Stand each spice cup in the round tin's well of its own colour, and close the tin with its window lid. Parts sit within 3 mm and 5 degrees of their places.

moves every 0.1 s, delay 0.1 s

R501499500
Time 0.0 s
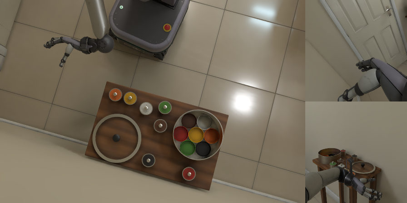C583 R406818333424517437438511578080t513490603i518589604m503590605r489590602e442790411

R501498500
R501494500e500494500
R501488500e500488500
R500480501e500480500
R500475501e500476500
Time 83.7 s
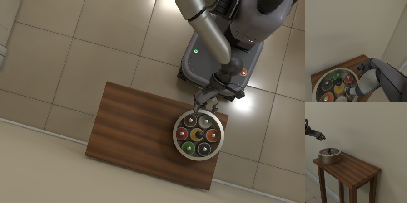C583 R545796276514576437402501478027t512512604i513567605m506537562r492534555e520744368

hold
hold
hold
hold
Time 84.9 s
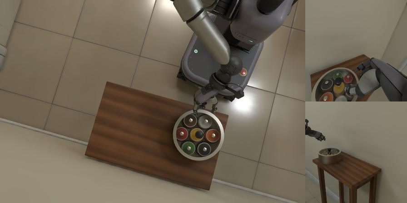C583 R545797276514576437402501478027t512512604i513567605m506537562r492534555e519745367

done
